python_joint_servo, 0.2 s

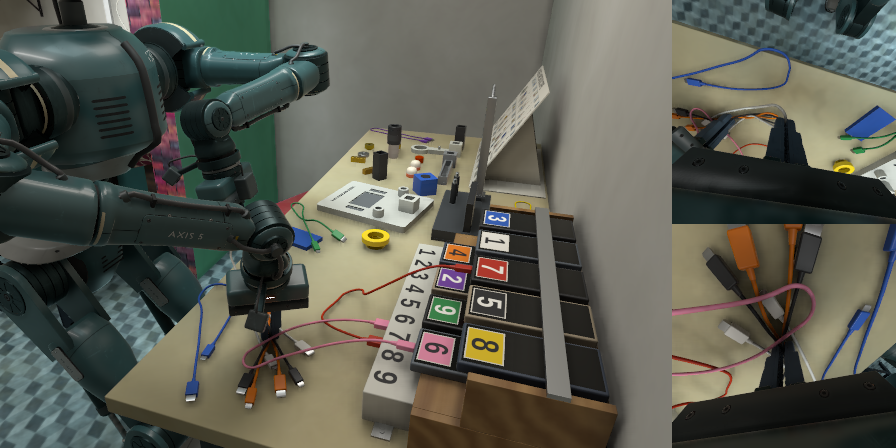R joints 92 43 -112 95 105 -64 106, 450 -172 14, -13 23 -97, -87 -50 0, 5. L joints 92 4 -96 108 -101 88 -73, 354 -61 100, 22 2 -98, -5 100 1, 3. Torso joints 348. Base. Camera 735 -716 503, -28 85 -45, 95 32 1
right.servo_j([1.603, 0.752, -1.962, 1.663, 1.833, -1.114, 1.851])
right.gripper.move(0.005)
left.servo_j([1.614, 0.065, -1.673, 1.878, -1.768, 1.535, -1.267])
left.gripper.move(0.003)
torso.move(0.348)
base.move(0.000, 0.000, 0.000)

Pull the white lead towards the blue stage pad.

right.servo_j([1.602, 0.751, -1.963, 1.662, 1.832, -1.113, 1.851])
right.gripper.move(0.000)
left.servo_j([1.680, 0.068, -1.623, 1.914, -1.723, 1.605, -1.169])
left.gripper.move(0.000)
